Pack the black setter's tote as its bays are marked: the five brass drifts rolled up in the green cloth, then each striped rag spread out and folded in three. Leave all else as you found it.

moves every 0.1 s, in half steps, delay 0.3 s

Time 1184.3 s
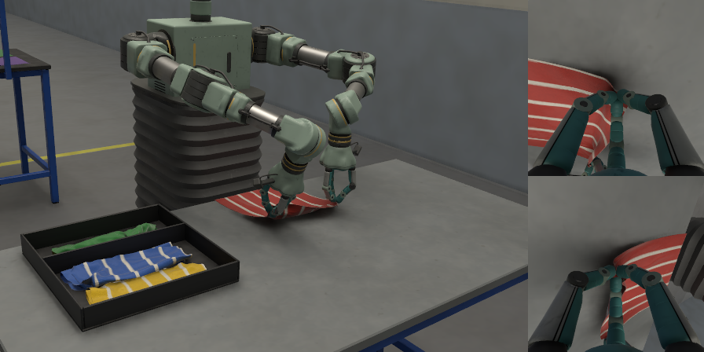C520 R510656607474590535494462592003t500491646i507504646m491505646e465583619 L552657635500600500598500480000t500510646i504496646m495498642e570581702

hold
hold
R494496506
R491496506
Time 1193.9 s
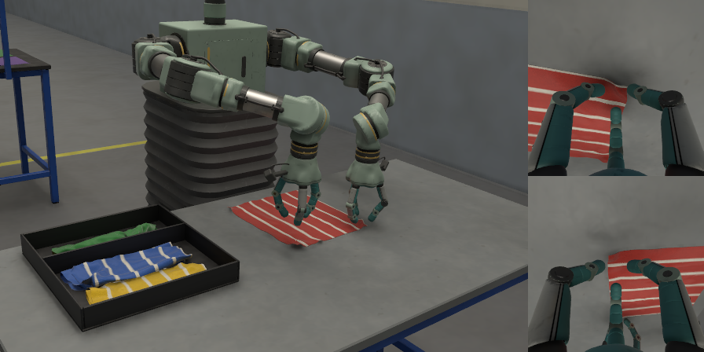C520 R522645579495600506489493599037t500474646i523513646m477513647e456571592 L567658615500600500598500479038t500527647i523486647m477487647e580582683

R457492555497500498500 L465470554500508500500
R456494560 L458478561500508500500
R455494562 L457482563500506500500
R455494562498498499500 L454482563500506500500
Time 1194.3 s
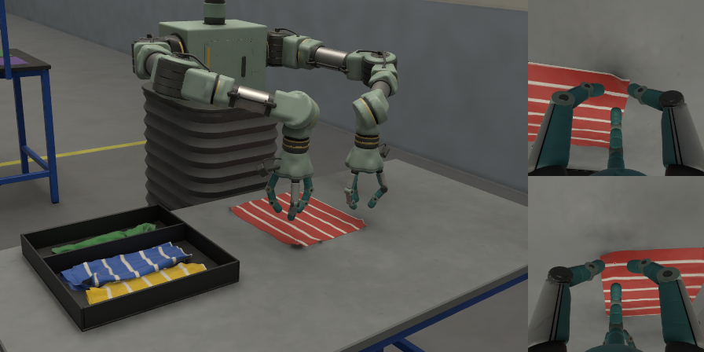C520 R518644583497600504489496599037t500473646i523513646m477513647e451570590 L566651618500600500597500475038t500527647i524486647m476486647e582577685

R454492560 L454484563500508500500
R454494560498498499500 L454482563500508500500
R454494560498500499500 L455482562500508500500
R454494560498500499500 L457482563502508501500
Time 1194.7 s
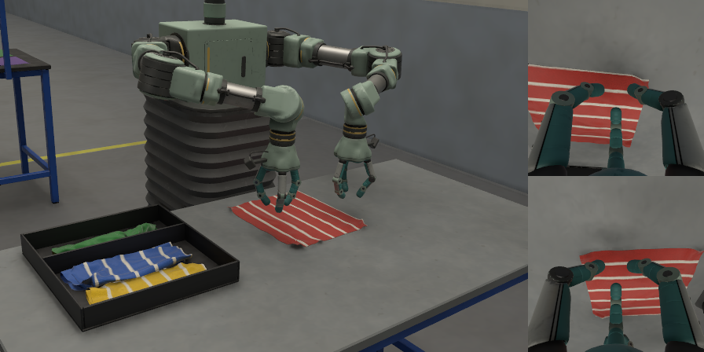C520 R510644594498600502489498599037t500473646i523513646m477513647e441569588 L558647629500600500596500471038t500527647i524486647m476486647e587575693

R454492560498500499500 L457482563502508501500
R454492560 L457482563502508501500
R456494560498498499500 L456484560500506500500
R460494555 L460486555500506500500
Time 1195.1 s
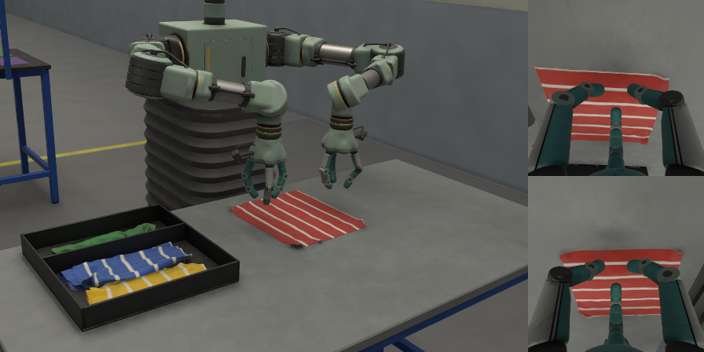C520 R504643602499600501488499599037t500473646i523513646m477513647e437569587 L552645637500600500594500467038t500527647i524486647m476486647e589574696

R466496545 L468488546
R475496534 L475490534500504500500
R484498521500500500500 L483492522
hold
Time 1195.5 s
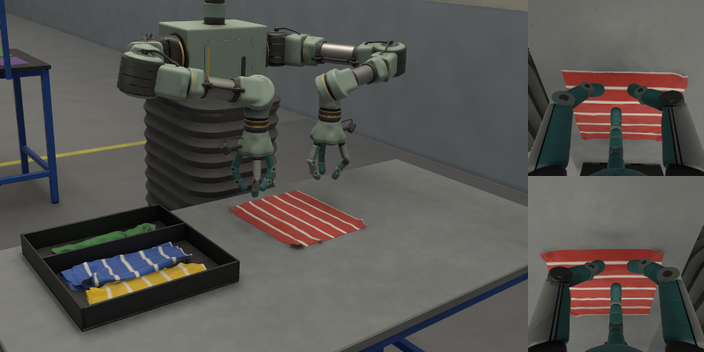C520 R497642612499600500488500599037t500473646i523513646m477513647e433569586 L545643647500600500593500463038t500527647i524486647m476486647e591573699

hold
R498498503
hold
hold
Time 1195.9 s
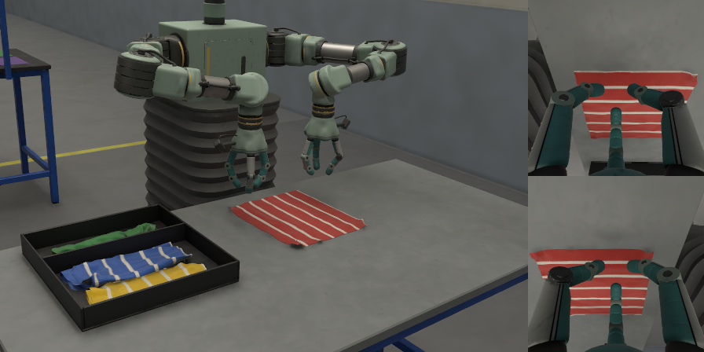C520 R494642616500600500487500599037t500473646i523513646m477513647e432569586 L542642651500600500592500462038t500527647i524486647m476486647e591572700

R498500503 L499502502
R501504503 L498506503
R502514504 L496516502
R504524505 L493524503
R506534506 L492534502
R508540505 L490542501500500500500
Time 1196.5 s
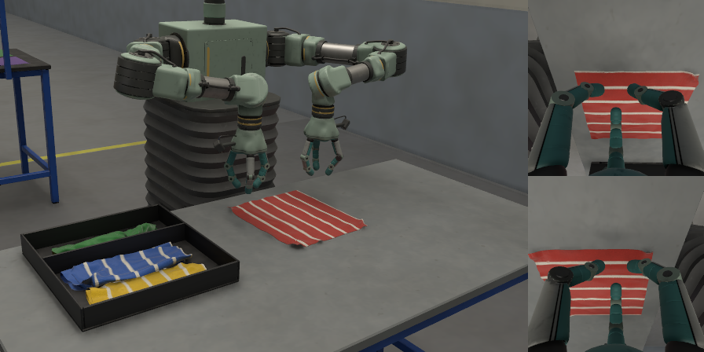C520 R493643616500600500487500599037t500473646i523513646m477513647e432569586 L542643651500600500592500462038t500527647i524486647m476486647e591573700

R508546505501498498500 L490546501
R508548505 L489550502
R506550506 L492550502
R506548506 L492550502
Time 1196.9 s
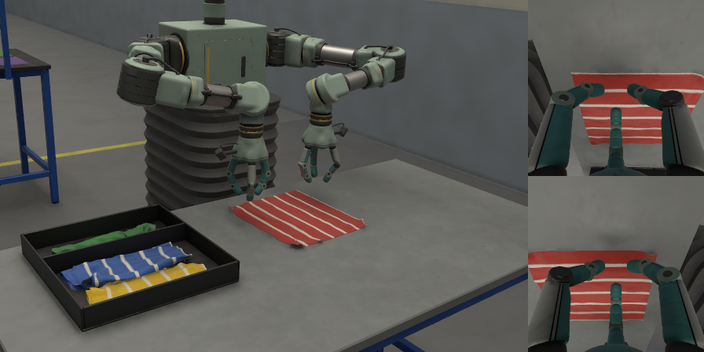C520 R495649616500600500487500599037t500473646i523513646m477513647e434574586 L540649651500600500592500462038t500527647i524486647m476486647e591578698

R502544504 L494544501
R502536504 L494538501
R501526503 L497528501
R501518503 L497518501
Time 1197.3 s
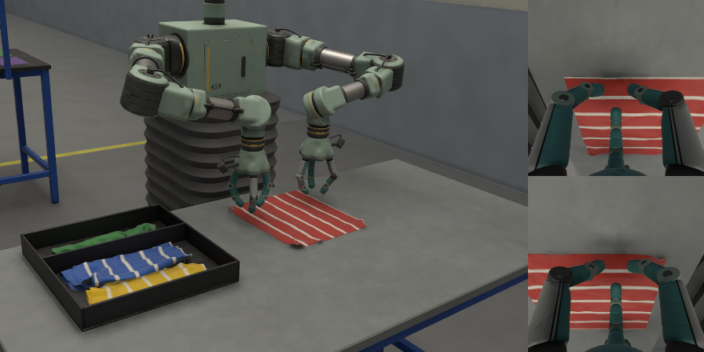C520 R496657617500600500486500599037t500473646i523513646m477513647e435579587 L539657651500600501592500462038t500527647i524486647m476486647e590582697

hold
hold
hold
hold
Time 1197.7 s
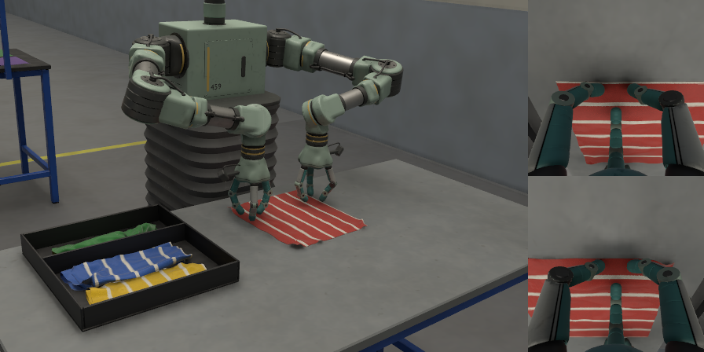C520 R496662617500600500486500599037t500473646i523513646m477513647e436582587 L539662651500600500592500462038t500527647i524486647m476486647e589586697

R499498502
R499502502 L499502502
R499504502 L499504502
R498506503 L499506502
R498504503 L499504502
R498504503 L499504502
R499504502t500505500i496498500m504498500 L498504503t500495500i496503500m504502500
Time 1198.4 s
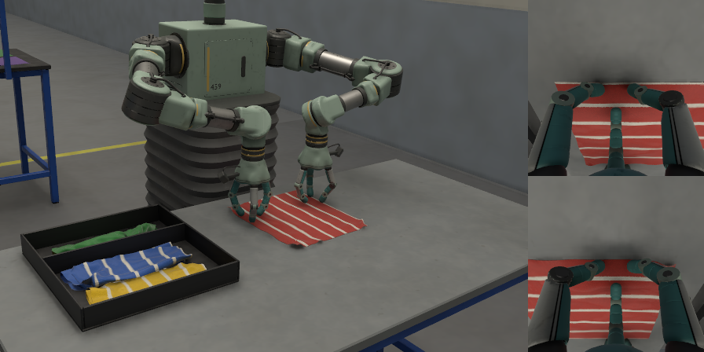C520 R496662617500600500486500599037t500473646i523513646m477513647e436583587 L539663651500600500592500462038t500527647i524486647m476486647e589587697

R499506502
R499506502m504497500 L501504503t500495500i496502500m504502500
Rt500504500i497498500m504497500 L501502503t500495500i496502500m504502500
Rt500504500i497498500m504497500 Lt500495500i496502500m504502500
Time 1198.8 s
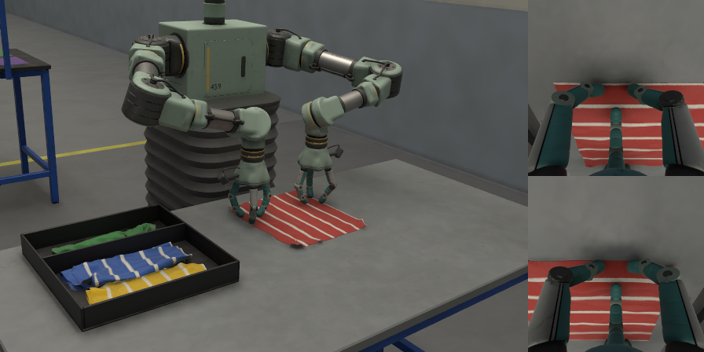C520 R496663617500600500486500599035t500474646i522513646m478513647e436584587 L539663651500600500592500462037t500526647i523487646m477487646e589587697

R497504501t500504501i497498501m504497500 L501504503t500495500i496502500m505503500
Rt500504501i497498501m500499500 Lt500495500i496502500m501501500
Rt500504500i497498500 Lt500495500i496502500
Rt500505500i496497500 L502504504t500495500i496502500
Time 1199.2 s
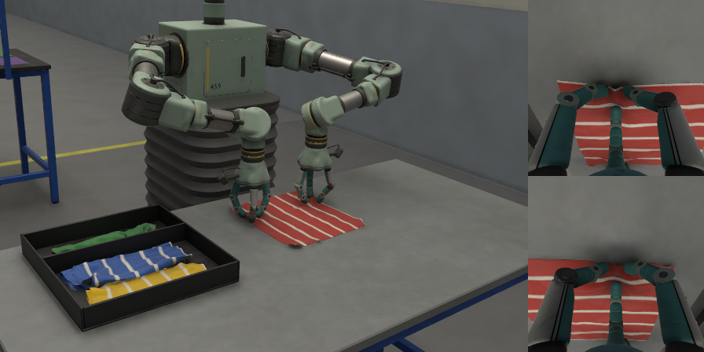C520 R496663617501600500486500599024t500481646i517510646m481511647e436584587 L539663651500600500592500462025t500518646i518490646m480488647e589587697

Rt500505500i496497500 L502502504t500495500i496502500
Rt500504500i496498500 Lt500496500i496502500
R496502502t500504500i496498500 Lt500496500i496502500
Rt500504500i496498500 Lt500496500i496502500
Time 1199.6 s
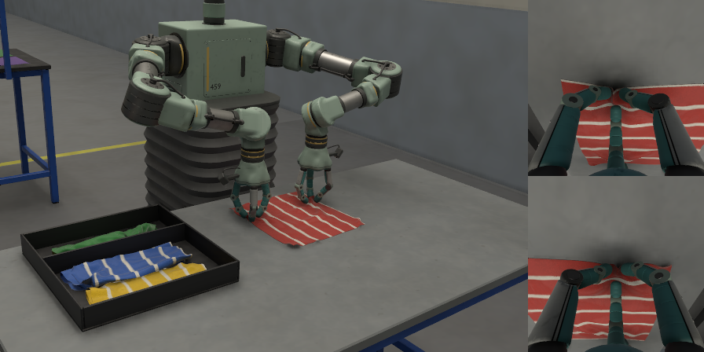C520 R496663617501600500486500599019t500486646i514508646m481511647e436584587 L538663651500600500592500462019t500513646i514492646m480488647e589587697

Rt500504501 L501504503t500496500i496503500
R497504501t500505500i496497500m501500500 Lt500495500i496503500
Rt500501500i496497500 L501502503t500495500i500501500
Rt500502499i499498499m501500500 Lt500495498i494504497m506503498
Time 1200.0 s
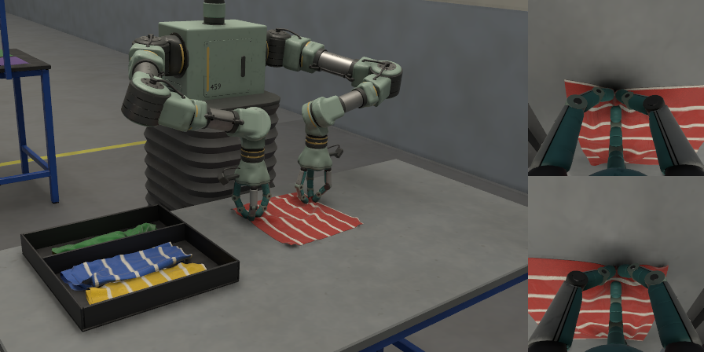C520 R496663617501600500486500599012t500491647i509506647m480511647e436584587 L539663651500600500592500462012t500508647i510494647m480488647e589587697

R498504503t500512494i487491492m513493494 Lt500485491i481512488m519511491
Rt500521488i476485482m524486486 Lt500477484i471519477m529516482
Rt500526482i469480473m530483479 Lt500475482i469520473m529517479
Rm523487483 Lm525513482
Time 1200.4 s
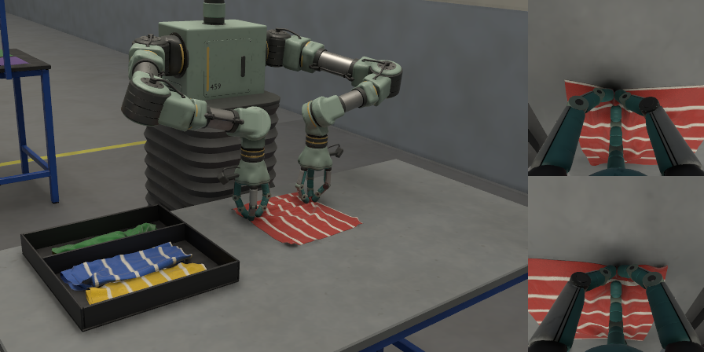C520 R496663617500600500486500599011t500492647i509506648m481511647e436584587 L539663651500600500592500462010t500506648i509493647m481489647e589587697

Rt500524483m519492486
R496504502 L501502503
hold
L502502504
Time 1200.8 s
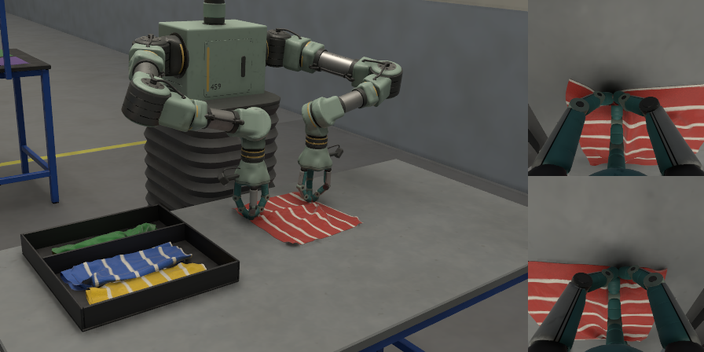C520 R496663617500600500486500599000t500496646i507508646m493501640e436584587 L539663651500600500592500462002t500504646i504491646m488495644e589587697

R497504501
L502504504
R496504499
hold
L502502504
hold
R496504499
L502504504
R493504500
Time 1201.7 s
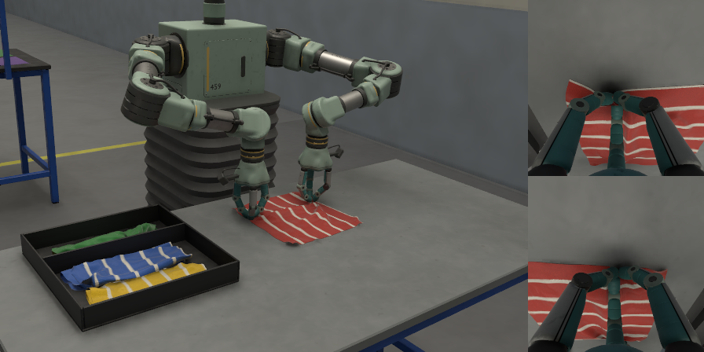C520 R496663617501600500486500599000t500496646i507508646m492501640e436584587 L539663651500600500592500462002t500504646i504491646m488495644e589587697

L501502506
hold
hold
L502504504
hold
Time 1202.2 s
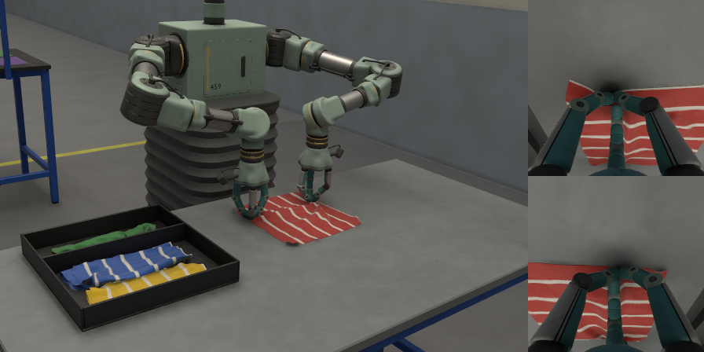C520 R496663617501600500486500599000t500496646i507508646m492501640e435584587 L539663651500600500592500462002t500504646i504491646m488495644e589587697

hold
hold
R497500501 L501498503
R497492501 L501492503
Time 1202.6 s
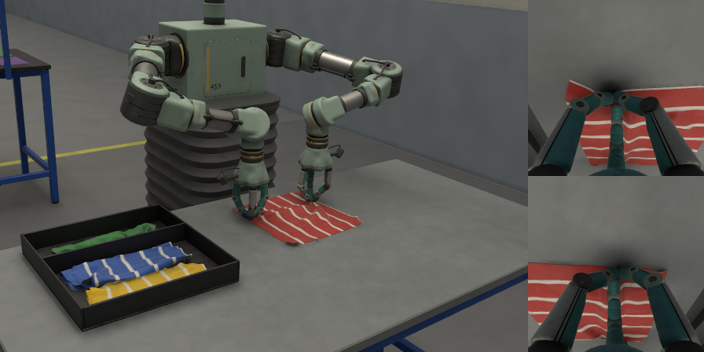C520 R496663617501600500486500599000t500496646i507508646m492501640e435584587 L539663651500600500592500462002t500504646i504491646m488495644e589587698

R496480502 L501480503
R496466502 L499466502500498500500
R498452503497500501500 L499452502
R498442503 L498444503
R498438506 L499438502
R499436504500502500500 L499438502
